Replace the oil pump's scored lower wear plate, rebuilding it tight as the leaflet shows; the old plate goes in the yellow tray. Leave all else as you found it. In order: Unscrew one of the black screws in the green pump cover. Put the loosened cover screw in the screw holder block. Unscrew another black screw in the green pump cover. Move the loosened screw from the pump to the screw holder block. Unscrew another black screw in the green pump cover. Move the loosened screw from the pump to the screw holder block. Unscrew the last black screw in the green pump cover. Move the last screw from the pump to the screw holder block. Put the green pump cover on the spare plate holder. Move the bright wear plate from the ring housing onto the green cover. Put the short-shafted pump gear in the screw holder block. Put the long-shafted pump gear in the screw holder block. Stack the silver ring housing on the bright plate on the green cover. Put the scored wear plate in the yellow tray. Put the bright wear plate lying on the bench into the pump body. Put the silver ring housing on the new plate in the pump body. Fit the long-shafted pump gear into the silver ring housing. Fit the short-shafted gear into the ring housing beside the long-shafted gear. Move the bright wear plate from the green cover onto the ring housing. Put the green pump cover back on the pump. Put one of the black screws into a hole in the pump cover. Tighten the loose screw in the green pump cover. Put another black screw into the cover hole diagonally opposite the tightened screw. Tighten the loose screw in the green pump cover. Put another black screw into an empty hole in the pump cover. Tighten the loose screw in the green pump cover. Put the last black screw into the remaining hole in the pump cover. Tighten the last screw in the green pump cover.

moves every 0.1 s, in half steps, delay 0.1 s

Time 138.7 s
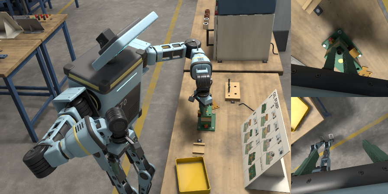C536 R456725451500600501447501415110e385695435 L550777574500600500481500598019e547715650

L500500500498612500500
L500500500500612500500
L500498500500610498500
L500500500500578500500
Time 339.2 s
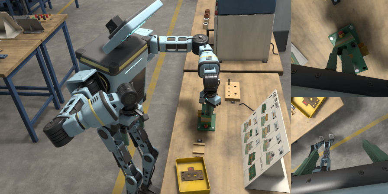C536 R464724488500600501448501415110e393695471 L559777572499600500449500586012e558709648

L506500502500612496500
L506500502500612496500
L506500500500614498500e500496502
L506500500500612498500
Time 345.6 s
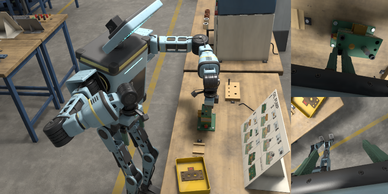C536 R464724488500600501448501415110e393695471 L559778572499600500538500592012e558709648

L506500500498612498500
L506500500498606498500e500496500
L506500498498570498500
L506500498500526498500
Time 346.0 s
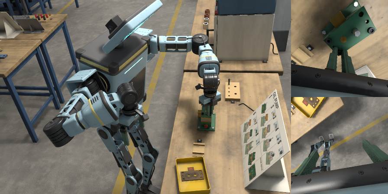C536 R464724488500600501448501415110e393695471 L559778572500600500593500537012e558708648

hold
hold
L506500498498488498510
L506500498498470498507
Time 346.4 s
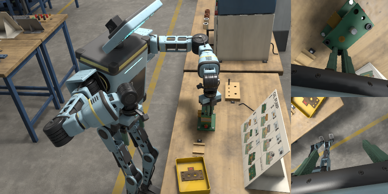C536 R464724488500600501448501415110e393695471 L559778572500600500594500533012e558708648

L506500498500434498500
L506500498500402498500e500498500
L506500498500388498500
L502500500500386500500
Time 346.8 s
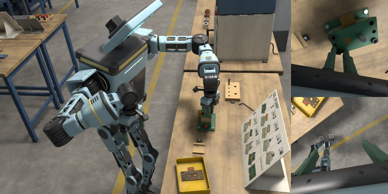C536 R464724488500600501448501415110e393695471 L560778572500600500554500584019e558708648

L498500500500386500500e502500502
L498500500500388500500
L500500500500388500500
L502498500500388500500e498498502
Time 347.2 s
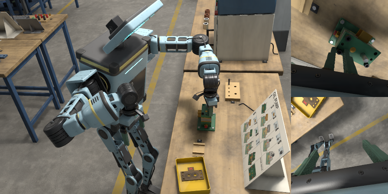C536 R464724488500600501448501415110e393696471 L560777572500600500472500596019e558709648

L500500500500388500500
L500500500500388500500
L498502500500386502500e500502500
L500500500500386500500
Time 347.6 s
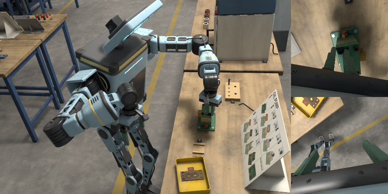C536 R464725488500600501448501415110e393695471 L560778572500600500409500542019e558709648

L500500500500388500500
L498502500500388502500e500500500
L500500500500388500500
L500498500500388500500
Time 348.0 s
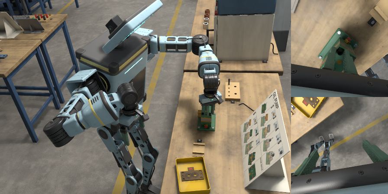C536 R464724488500600501448501415110e393695471 L560778572500600500405500469019e558709648

L500500500500388500500
L502500500500388500500e500498500
L500500500500388500500
L500500500500388500500
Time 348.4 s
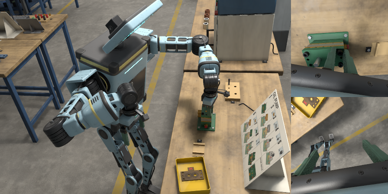C536 R464724488500600501448501415110e393695471 L560778572501600500461500408019e558709648

L500500500498388500500e500502502
L500500500498386500500
L500500500500392500500
L500500500500430502500
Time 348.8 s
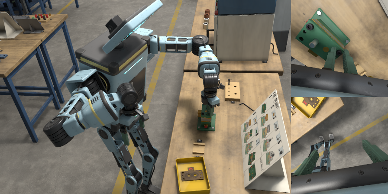C536 R464724488500600501448501415110e393695471 L560778572501600500544499410019e558710648

hold
L500500500500496500500
hold
hold
L500500500500500500481
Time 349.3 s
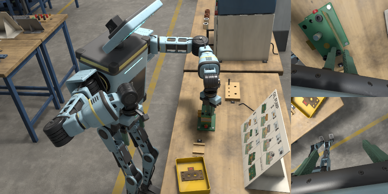C536 R464724488500600501448501415110e393695471 L560778572500600500562500421019e558711648

hold
hold
hold
L502500498500506500500
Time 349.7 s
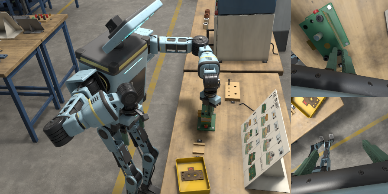C536 R464724488500600501448501415110e393695471 L560778572500600500562500421012e558711648

L502500498500546500500e502492498
L502500498500590500500
L500500498500612498500
L500500500498616498500e500494500
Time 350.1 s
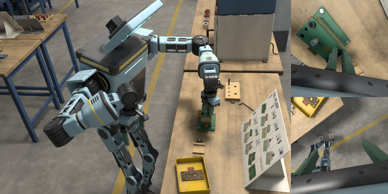C536 R464724488500600501448501415110e393696471 L560778572500600500521500402012e558710648

L500500500498616500500
L500500500500616500500
L500500502502616500500e500496498
L500500502500616500500
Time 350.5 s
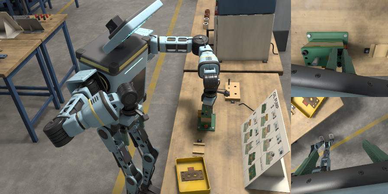C536 R464724488500600501448501415110e393695471 L560778572500600499438499422012e558709648

L502500502500616498500
L502500502500616498500e500494498
L502500504502616498500
L504500504502616498500
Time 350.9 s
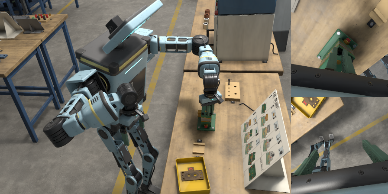C536 R464724488500600501448501415110e393695471 L560778572500600499400500498012e558709648

L504500504502616498500e500496500
L504500504500616498500
L506500504500616498500e500494500
L506500504500616498500
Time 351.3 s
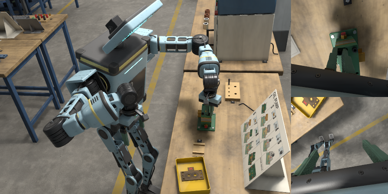C536 R464724488500600501448501415110e393695471 L559778572499600499435500576012e558709648

L506500502500614498500
L508500502500614496500e500496500
L508500502500616496500e500492500
L508500500500616498500e500494500
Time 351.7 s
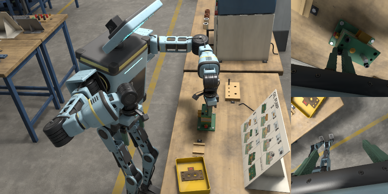C536 R464724488500600501448501415110e393695471 L559778572499600500506500600012e558708648

L506500500500616498500e500498500
L504500500498610498500
L504500500498572500500
L502500502500528500500
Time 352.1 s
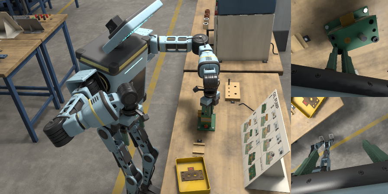C536 R464724488500600501448501415110e393695471 L560778572500600499580500560012e558708648

hold
hold
L502500504502500500511
L502494504
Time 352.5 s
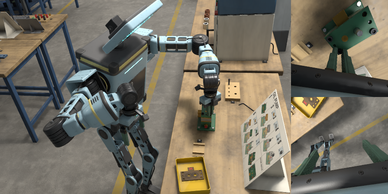C536 R464724488500600501448501415110e393695471 L560778572500600499587500549013e558708648

L502474504500498500500
L507454512500492498500e503470514
L520448539500472500500e505466542
L534456568500446502500e506476568
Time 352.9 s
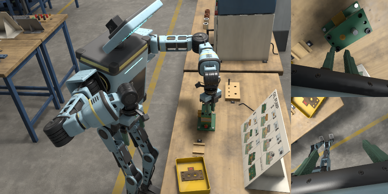C536 R464724488500600501448501415110e393695471 L561772573501600499586500551023e558705649

L543478582500424500500e503488580
L543500584500408500500e499498578
L543508582500402502500e495502574
L543512582500400502500e492506571
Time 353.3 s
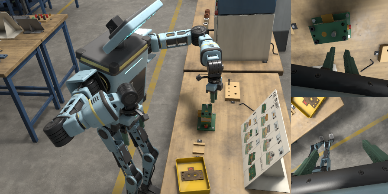C536 R464724488500600501448501415110e393695471 L569767590501600499547500588023e559702666

L543514582502400502500e490506567
L543516582502400500500e486506563
L543514582500400500500e484506561
L543514582500400500500e482506559
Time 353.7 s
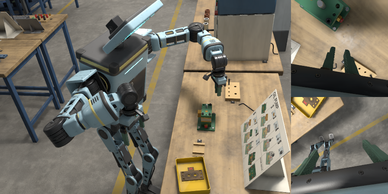C536 R464724488500600501448501415110e393695471 L578770608500600500473500596023e556703681

L541516582502400502500e483508553
L543512580500402500500e481506549
L543514580500402500500e481506545
L543512580500400500500e480504541
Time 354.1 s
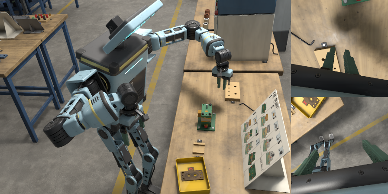C536 R464725488500600501448501415110e393696471 L587773626500600500414500551023e552705693

L543516582500400502500e482506537
L543514582500400502500e482506533
L543514582502400500500e484506527
L545514581502404500500e485504523
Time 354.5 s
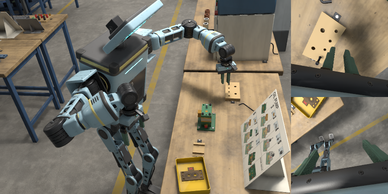C536 R464724488500600501448501415110e393695471 L598776646500600499405500468023e547706703

L543520582500422500500
L539522574500442500500
L529526550500466500500
L516530527500486500500
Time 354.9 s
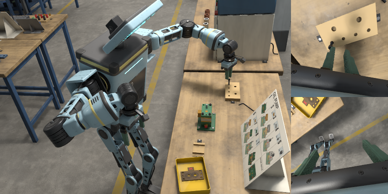C536 R464724488500600501448501415110e393695471 L606780662500600500433500426023e545708706

L507518512
hold
L500500500
hold
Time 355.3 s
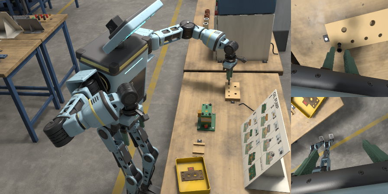C536 R464724488500600501448501415110e393695471 L608784666500600500438500422023e545709706

L500502500
L500508500504500504500
L500516498506500508500
L500518498506500506500
L500516500
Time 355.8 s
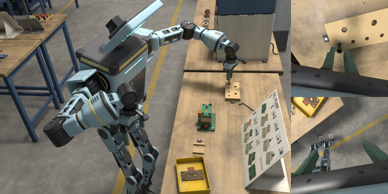C536 R464724488500600501448501415110e393695471 L608786666497600502438500422023e547710703

hold
hold
L500500500
hold
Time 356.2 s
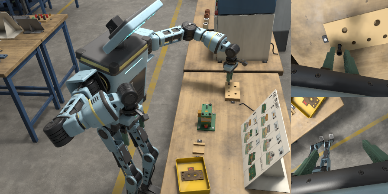C536 R464724488500600501448501415110e393695471 L608788666496600504438500422023e547710702

L500500500500500500477
hold
hold
hold
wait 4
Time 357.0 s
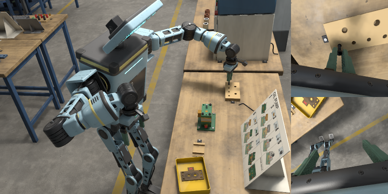C536 R464724488500600501448501415110e393695471 L608788666496600504438500422012e547710702

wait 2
L500480500
L500458496
L487442483500496500500
L472440466500486500500
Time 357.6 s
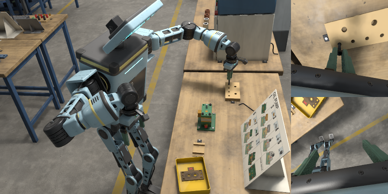C536 R464724488500600501448501415110e393695471 L607782665496600503438500422012e546708704

L456450443500466500500e498478504
L441466425502448500500
L435474416502438500500
L435474416500434498500
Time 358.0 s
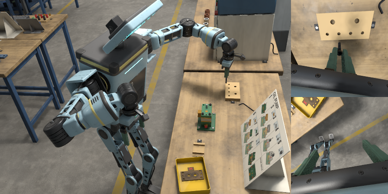C536 R464724488500600501448501415110e393696471 L599773654497600503458502409012e546705705

L435474416500432498500
L435474416500432498500e516486471
L435474416500432498500e518484465
L435474416500432498500e520486459
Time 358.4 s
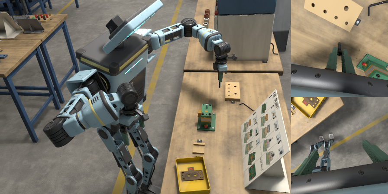C536 R464724488500600501448501415110e393696471 L585767635498600502507502400012e549703700

L437474416500430500500e521486451
L437476418500430500500e523486445
L435474416500432498500e520484441
L435474418500434498500e520484435
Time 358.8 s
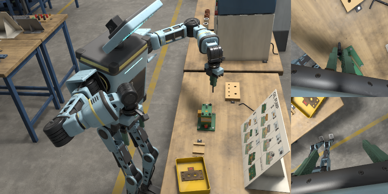C536 R464724488500600501448501415110e393695471 L571761616499600501556501417012e553700690

L441476421498446498500e516482435
L448490431498460500500
L463502450498476500500
L476518473500490500500
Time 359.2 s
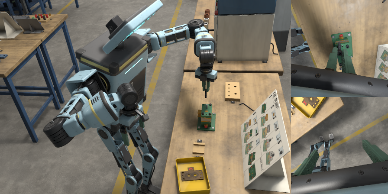C536 R464724488500600501448501415110e393695471 L558757599500600500584500446012e557696675

L489516489
hold
hold
hold
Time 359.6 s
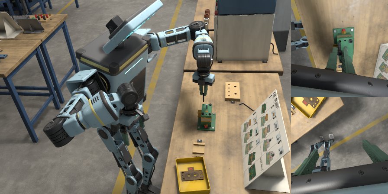C536 R464724488500600501448501415110e393695471 L555759595500600500587500450012e558697671

L502506500494500502500
L502512500490500503500
L502518500492500502500
L500524500
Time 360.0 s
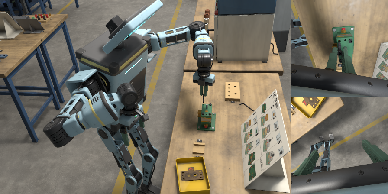C536 R464724488500600501448501415110e393695471 L555761595499600495587499450012e558699673

L500524500
L500520500
hold
L500504500
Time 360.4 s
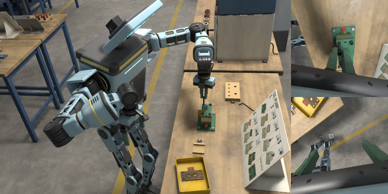C536 R464724488500600501448501415110e393695471 L555766595498600495587499450012e558702674

hold
hold
L500514500
L500532500
L500540500
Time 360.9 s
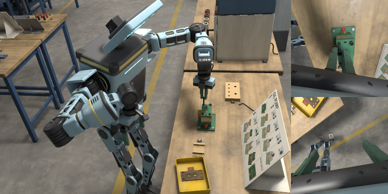C536 R464724488500600501448501415110e393695471 L555767595498600495587499450012e558702674

L500538500e500512496
L502532500e500508496
L500526500e500508498
L500516500
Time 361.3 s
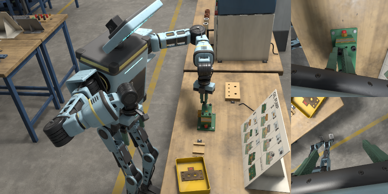C536 R464724488500600501448501415110e393695471 L555776595498600495587499450012e558706672

hold
hold
L502502500500500498510
L502502500500500498508
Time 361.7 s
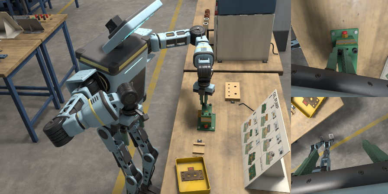C536 R464724488500600501448501415110e393695471 L555777595498600495587499450012e558706672

hold
hold
hold
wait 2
L502498500506500500500
